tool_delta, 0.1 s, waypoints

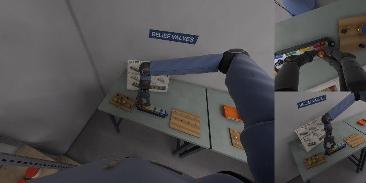R 51 749 489, 0 100 1, -76 0 65, 19, tips 0 -21 177, 15 20 178, -15 21 178. Base. Camera 826, 0 77 64, 100 0 0

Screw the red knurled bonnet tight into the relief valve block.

R500501500500500560486t500511496i500493498m500493498 B500500500
